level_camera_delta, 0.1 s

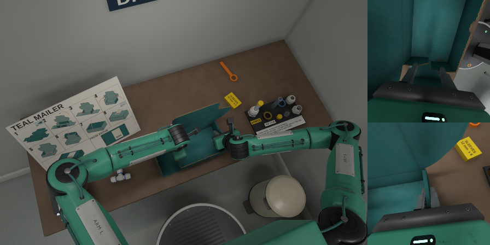R 240 1121 369, -21 81 55, 92 -3 38, 10. L 43 1081 268, 0 100 0, 37 0 -93, 59. Base. Camera 1163, 7 94 34, 100 -8 0

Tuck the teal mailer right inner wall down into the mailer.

R509521504503503487513 L500508499499500500501 B500500500
